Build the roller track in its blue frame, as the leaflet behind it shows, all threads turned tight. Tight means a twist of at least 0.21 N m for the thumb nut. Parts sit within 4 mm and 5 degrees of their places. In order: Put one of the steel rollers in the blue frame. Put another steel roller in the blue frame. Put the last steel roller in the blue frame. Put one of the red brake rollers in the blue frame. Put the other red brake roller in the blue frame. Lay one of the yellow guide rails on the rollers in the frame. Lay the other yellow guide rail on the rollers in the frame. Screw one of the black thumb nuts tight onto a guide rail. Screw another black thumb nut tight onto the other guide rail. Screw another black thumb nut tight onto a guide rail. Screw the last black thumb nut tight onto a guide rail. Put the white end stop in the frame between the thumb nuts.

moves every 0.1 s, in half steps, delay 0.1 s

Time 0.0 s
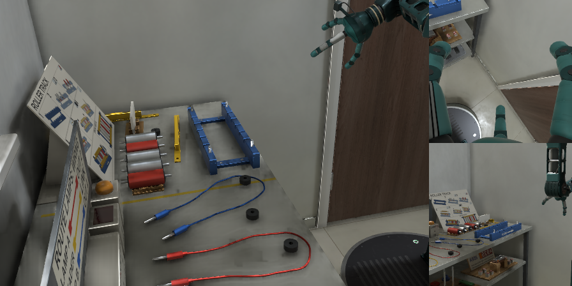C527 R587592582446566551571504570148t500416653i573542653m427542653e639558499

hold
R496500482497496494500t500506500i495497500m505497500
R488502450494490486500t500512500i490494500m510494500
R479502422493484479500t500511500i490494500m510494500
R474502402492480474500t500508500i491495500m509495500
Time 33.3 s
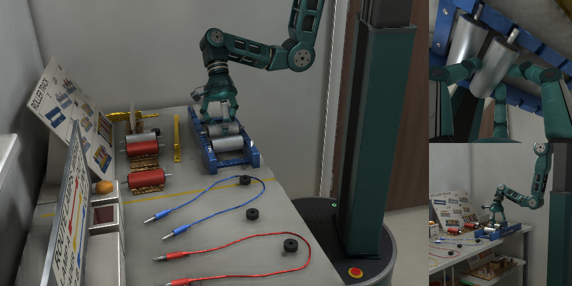C527 R498633535500600500479500598037t500460653i518510648m482510648e558590565

R500516500
R500514500
R500512500
R501508499t500521494i493496496m507496496
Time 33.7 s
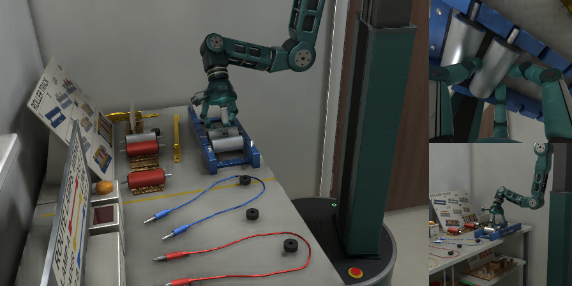C527 R498637535500600500479500598037t500461652i518510648m482510648e558590565

hold
hold
Rt500511497i496498498m504498498
R503504497t500500499i500500501m500500501
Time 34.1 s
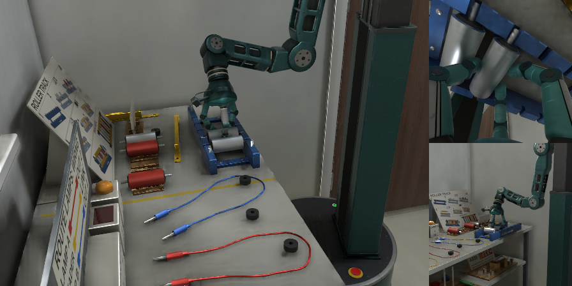C527 R498637535500600499479501598037t500461652i518510648m482510648e558590565

R503502494t500499500i501501500m499501500
Rt500498500i502501500m498501500
R503498494t500497501i502501500m498501500
R503496494t500496501i502501500m498501500
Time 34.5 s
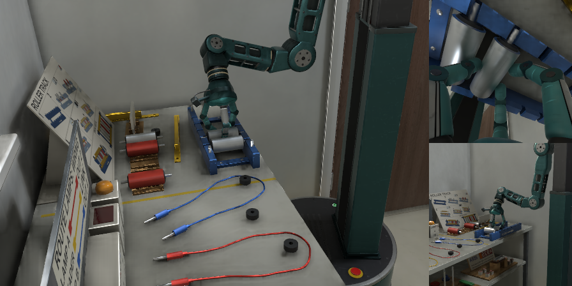C527 R498637535500600499479501598040t500461652i520511649m480512649e558590565

R503498494t500494501
Rt500493501
Rt500492501
Rt500491502
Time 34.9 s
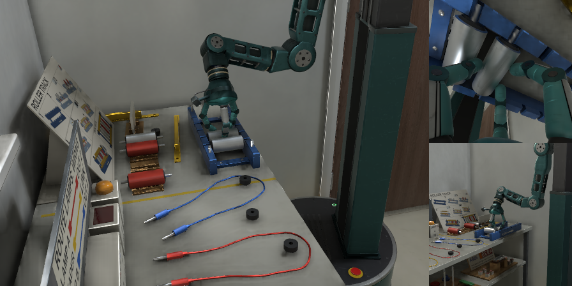C527 R498637534500600500479500598042t500462652i521512649m479512649e558590565

R501496496t500490502
R501476496
R499456496500500503500t500489501
R487452498496500516500t500491500
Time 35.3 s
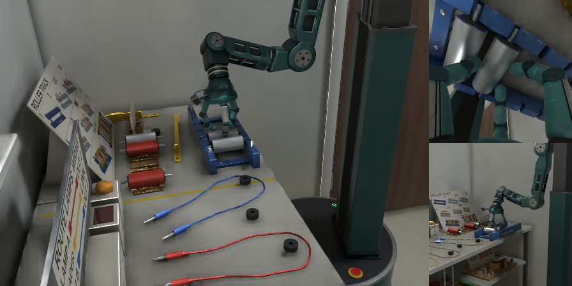C527 R498634534500600500479500598045t500457653i521512649m478512649e558590565

R475458503488500531500t500501499i505503501m495503501
R455470508480500554500t500507499i509505502m491505502
R436478512475498572500t500509500i510506503m490506503
R418478513477500573500t500508500
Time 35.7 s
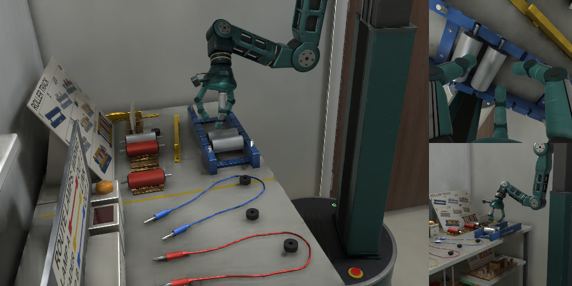C527 R492626534477597491479504598054t500453652i525515650m474515650e563591566

R402476512482502565500i504503501
R392476513493502541500m498501501
R387474513503502514500i502501501
R384472510509500483500
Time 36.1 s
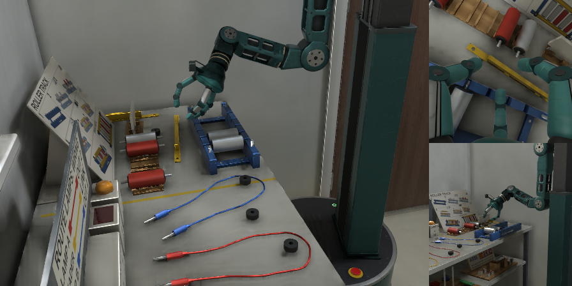C527 R468619537437575481477505597060t500461653i533519652m467519652e561591567

R388472509515500458500
R409474508517502449500
R431480506516502451500
R441484505513500451500
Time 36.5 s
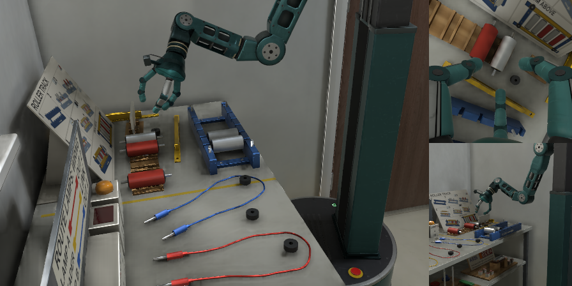C527 R447615539462592490478502598061t500461653i534520653m467519652e525579565

R449484505512500455500
R460486502510500465500
R469492503507500470500
R476494501506500475500
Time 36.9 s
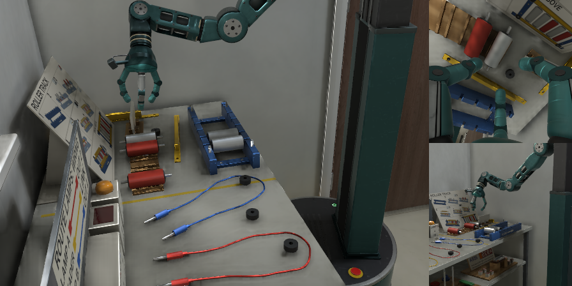C527 R438612541491600498479500598061t500461653i534520653m467519652e502558563

hold
hold
R501502501500500500500
hold
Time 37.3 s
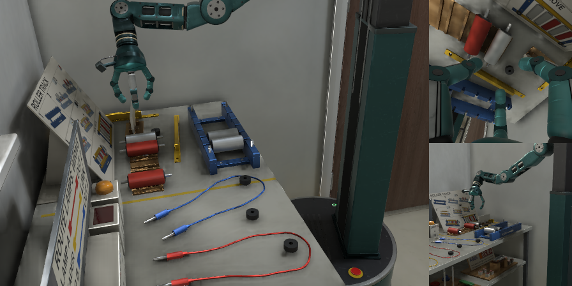C527 R435611541500600500479500598061t500461653i534520653m467519652e498552563

hold
hold
R501512499e501514499
R503528500e501530499
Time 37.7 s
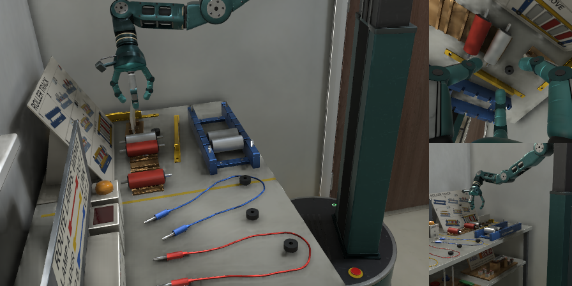C527 R435611541500600500479500598061t500461653i534520653m467519652e497552563

R501542501e500540500
R499550501e500540500
R497546500e499540499
R499542499e499542499
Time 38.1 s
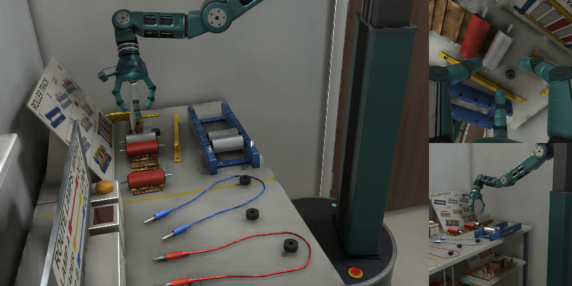C527 R436620541500600500479500598061t500461653i534520653m467519652e498559563

R500542500e500544500
R500544500e500544500
R500538500e500544500
R500526500e501540499
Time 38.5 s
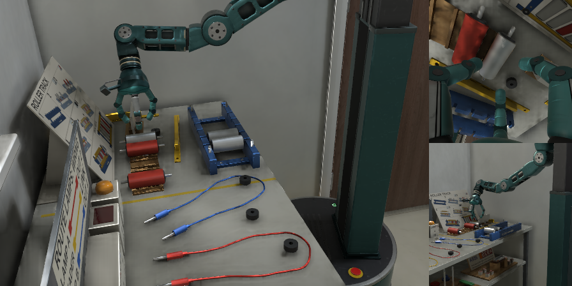C527 R435630541500600500479500598061t500461653i534520653m467519652e497571563

Re500522500
hold
hold
hold
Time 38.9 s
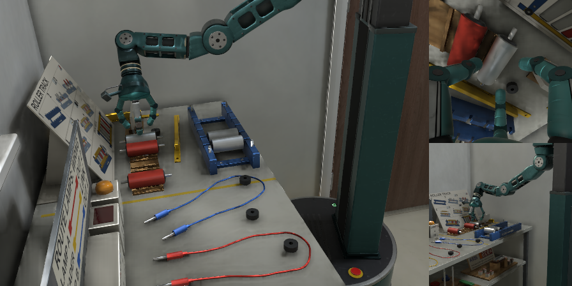C527 R435632541500600500479500598061t500461653i534520653m467519652e497573563

hold
R500510500
R500520500
R500522500
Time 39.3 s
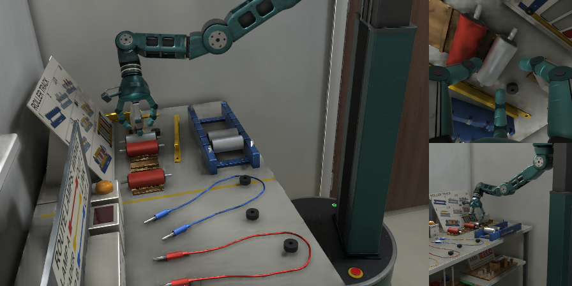C527 R436634541500600500479500598061t500461653i534520653m467519652e497573563

R500520500
R501520499
R500522500
R500522500
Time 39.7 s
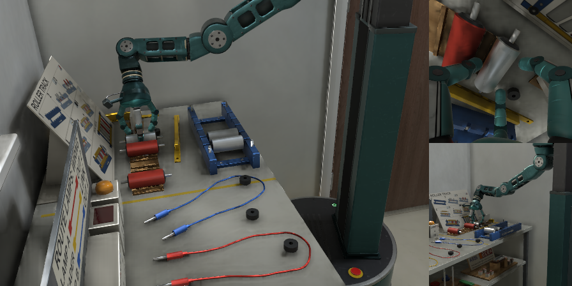C527 R436639541500600500479500598061t500461653i534520653m467519652e497573563

R500520500t500502500i498499500m501499500
Rt500504499i495497499m505497499
R499502501t500502500i498499500m502499500
Rt500503499i496498499m504498499
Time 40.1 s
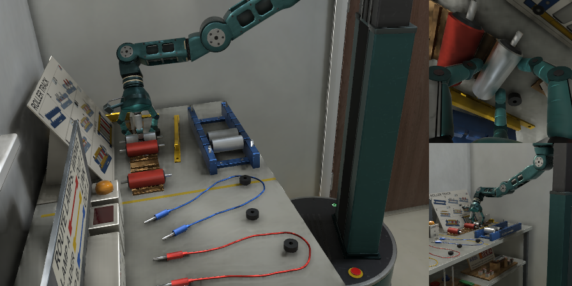C527 R436642541500600500479500598056t500463652i531518652m469518652e496572562

R499500504t500508498i490495497m509495497
Rt500515495i482490493m517490493
Rt500522492i476486488m524486488
R500500503t500525491i477487488m523487489
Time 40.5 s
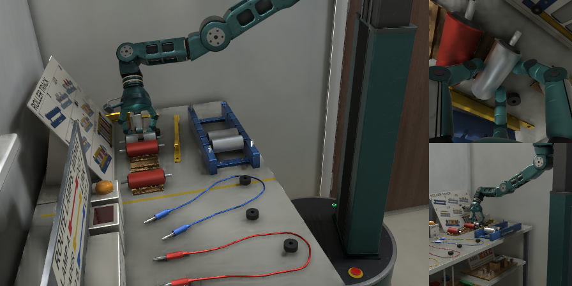C527 R435642541500600500479500598041t500462652i521512649m479512649e496571563

R500500503i482489490m518490491
Rt500526491i485491492m515491492
Rt500526491i487493493m512493493
Rt500525492i488493494m511494494
Rt500524493i489494495m510494495
R500498500t500523493i490494495
R500492500m509495495e500494500
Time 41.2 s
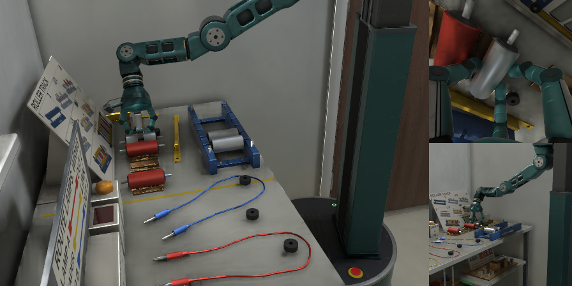C527 R435642542500600500479500598037t500460653i518510648m482510648e496571563

R500482500i491495495m509495496e499482499
R500468500t500522493m508495496e499468499
R501456499e501462499
R501446499i492495496e503462500
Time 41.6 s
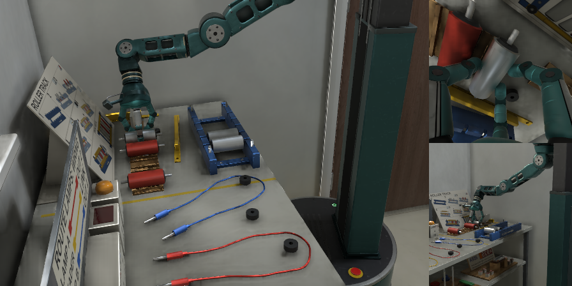C527 R435638542500600500479500598037t500460653i518510648m482510648e496568563

R500448500e503462500
R500456500e500462500
R501462501e500460500
R500458500e500458500
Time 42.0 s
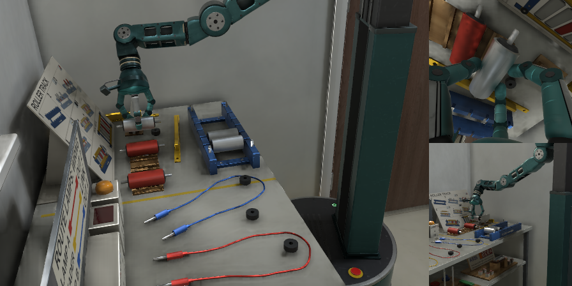C527 R435626542500600500479500598037t500460653i518510648m482510648e497557563

R500460500e500458500
R500460500e500460500
R500460500e500460500
R500458500e500460500
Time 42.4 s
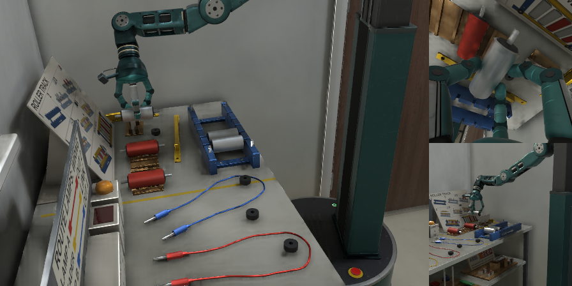C527 R435618542500600500479500598037t500460653i518510648m482510648e496548563

R500458500e500460500
R501462501e500460500
R501460501e500460500
R500460500e500458500
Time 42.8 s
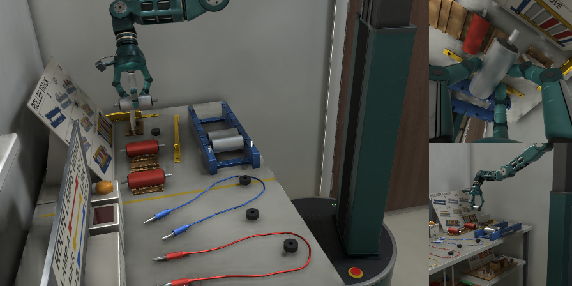C527 R435610542500600500479500598037t500460653i518510648m482510648e496542563

R500466500e499456499
R500478500e496460499
Re499480499
hold
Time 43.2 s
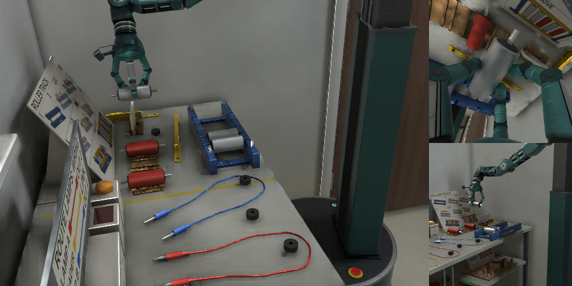C527 R435603542500600500479500598037t500460653i518510648m482510648e496533563

hold
hold
hold
R507502501499500510500
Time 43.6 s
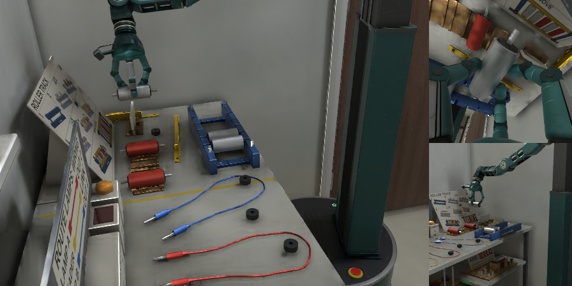C527 R435603542500600500479500598037t500460653i518510648m482510648e496533563

R518506504497500520500
R527508507497500523500
R524506507496500524500
R531512509494500528500
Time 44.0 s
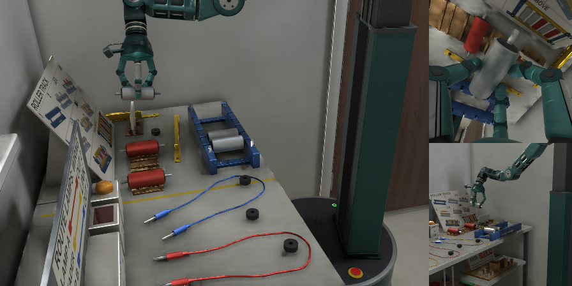C527 R438604543486599498479499598037t500460653i518510648m482510648e507547564

R544518513494500540500
R555522516493500547500
R562524518491500551500
R578530525491500554500
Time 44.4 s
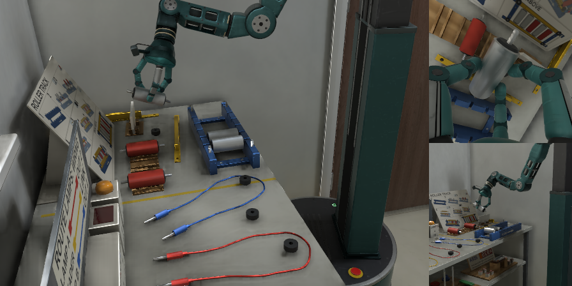C527 R447608545458590493479498598037t500460653i518510648m482510648e530564567

R592536528493500549500
R596538529497500528500
R596538529503500503500
R589538528506500477500
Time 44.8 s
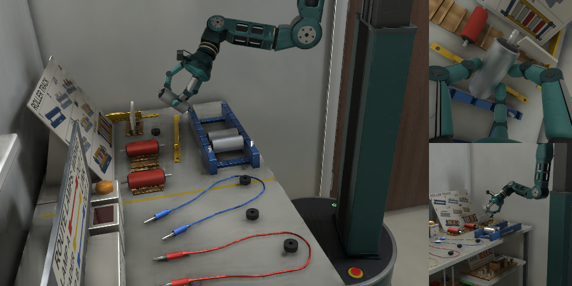C527 R469616552435576490480496598037t500460653i518510648m482510648e568574568

R585538526507500453500
R576534523510500431500
R565530523513500422500
R549530519512500429500
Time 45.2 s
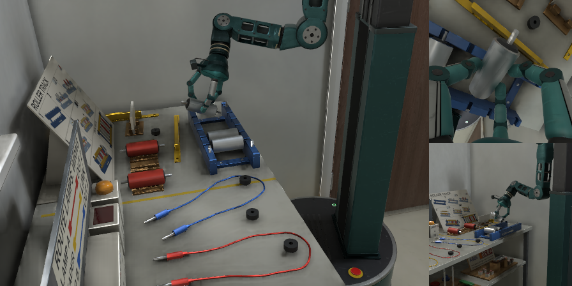C527 R485624556466594494478498598037t500460653i518510648m482510648e568574568

R535530513509502444500
R521534507506500466500
R510532504503500486500m507496496
hold
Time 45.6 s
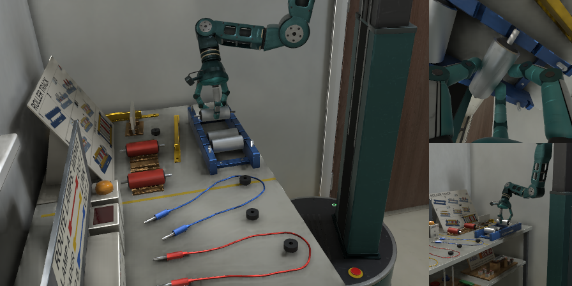C527 R493632559500600500478500598037t500460653i518510648m482510648e555573569

R500502500
hold
hold
R497506500
R497514500
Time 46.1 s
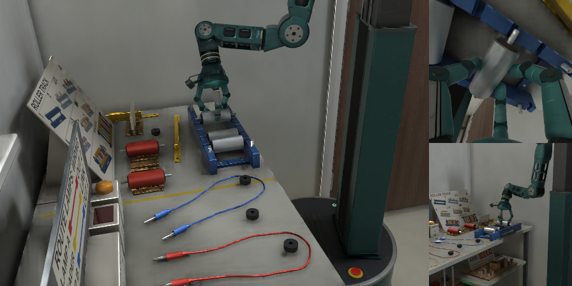C527 R493633559500600500478500598037t500460653i518510648m482510648e554573569

R499518499
R500518500
R500518500
R500514500
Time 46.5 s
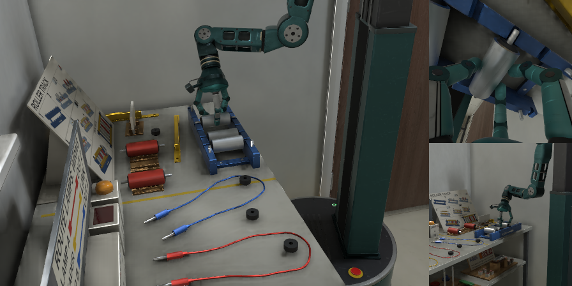C527 R493637559500600500478500598037t500460653i518510648m482510648e554573569

R500508500
R500502500
hold
hold
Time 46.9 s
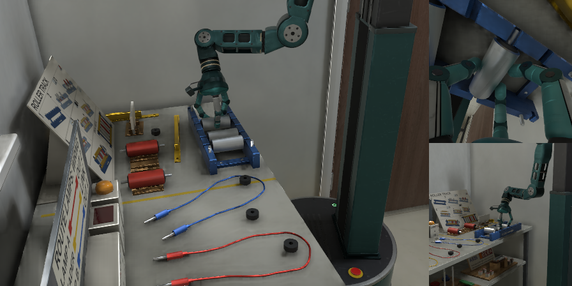C527 R493638559500600500478500598038t500460653i518510648m482510648e554573569

R501500499t500520494i494496497m506496497
Rt500513497i502501501m498501501
R501500496t500504499i512507503m488507503
R501500496t500501500i515508504m485509504
R500498497t500501500i514508504m486508504
R500494497i509505502m491505502
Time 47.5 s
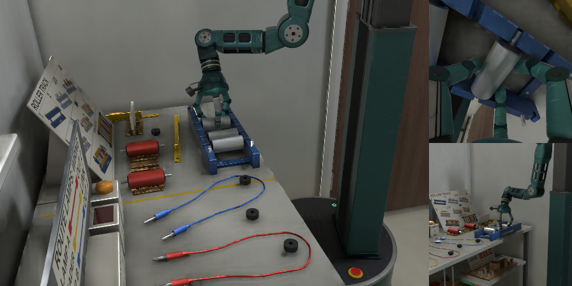C527 R493638558500600500478500598058t500461653i532518652m468518652e554573569

Ri503502500m498501500
Ri499500500
hold
Ri499499500
R500494500
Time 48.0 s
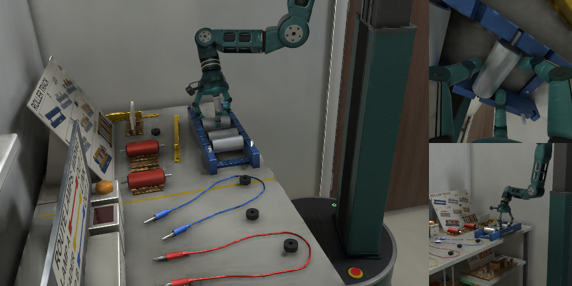C527 R493637558500600500478500598061t500462653i534519653m466520652e554573569

R500472500
R497448500499500504500
R486436491494500520500
R473436481491500540500
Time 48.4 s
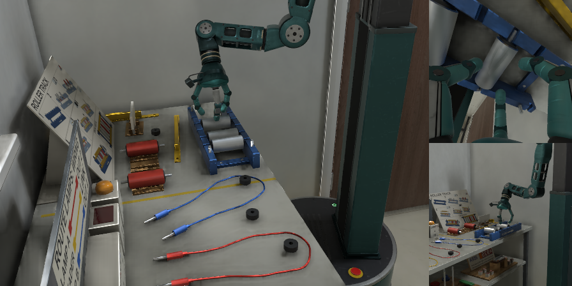C527 R491628557494600498478500598061t500462653i534519653m466520652e557573569

R456446470487500564500
R442456461484500578500
R428458456485500573500
R416456451485500559500
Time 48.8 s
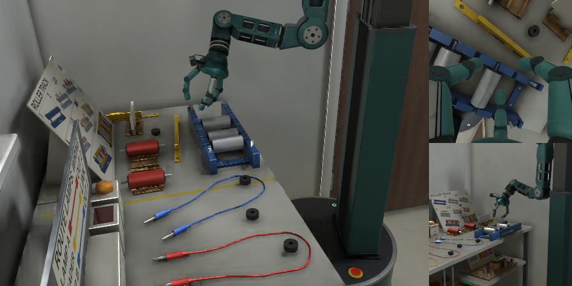C527 R478617549447584489478499598061t500462653i534519653m466520652e570574567

R409456450488500534500
R404456448493498507500
R403456447502498476500
R406456447509498455500
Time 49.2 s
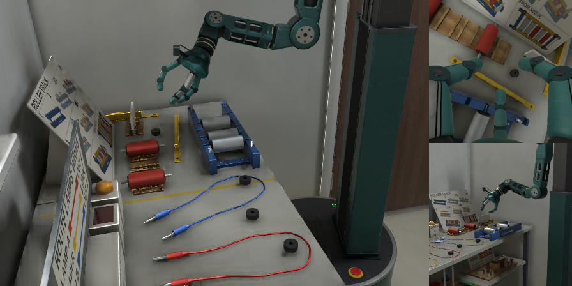C527 R458607538442580485478502597061t500462653i534519653m466520652e553573567

R421460454513500448500
R438468466513500448500
R447472471512500449500
R456476476510500456500
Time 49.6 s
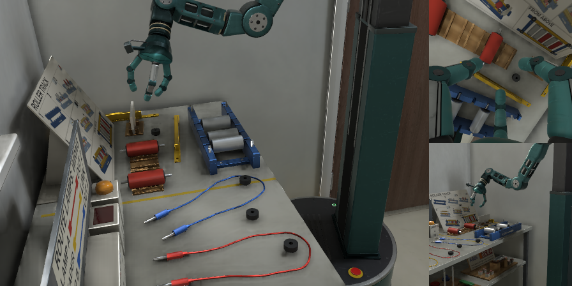C527 R444601530476597494478501598061t500462653i534519653m466520652e518557560

R465480481510500465500
R473486484509500469500
R482490490506500477500
R493496496
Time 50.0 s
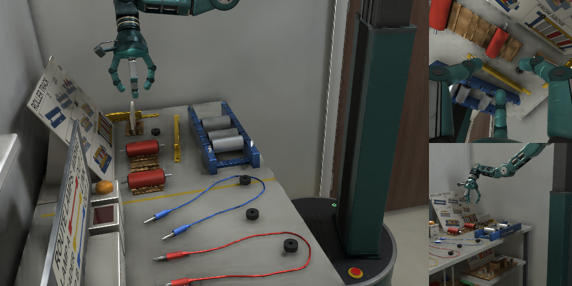C527 R438598527500600500479500598061t500462653i534519653m466520652e500537555

hold
hold
hold
hold
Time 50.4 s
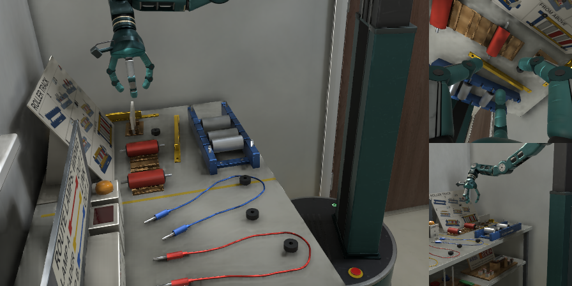C527 R439597527500600500479500598061t500462653i534519653m466520652e500536555

R500502500
R500508500e500508500
R500520500e500520500
R500534500e500534500
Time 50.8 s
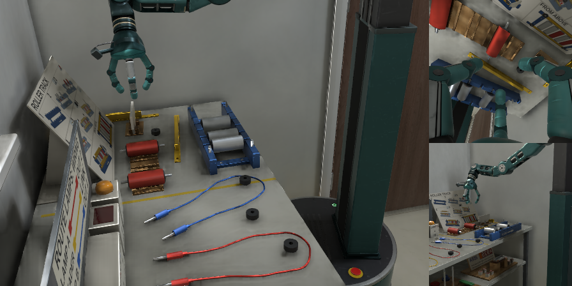C527 R439599527500600500479500598061t500462653i534519653m466520652e500537555

R500544500e500542500
R500554500e500542500
R500550500e500540500
R500542500e500540500
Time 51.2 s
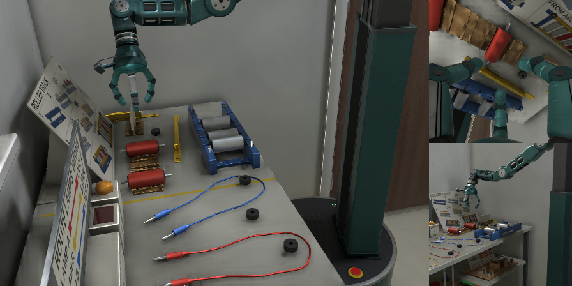C527 R439609527500600500479500598061t500462653i534519653m466520652e500545555

R499538501e500540500
R500540500e500540500
R500540500e500540500
R500540500e500540500
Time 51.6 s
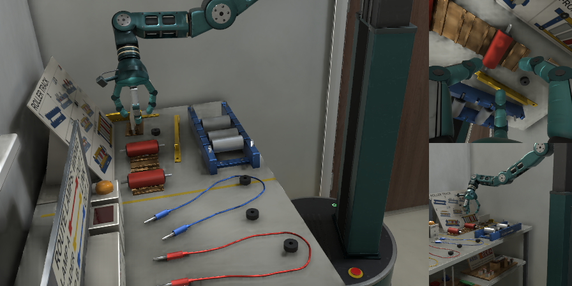C527 R439619527500600500479500598061t500462653i534519653m466520652e500556555

R500538500e500540500
R500538500e500540500
R500538500e500540500
R500538500e500540500
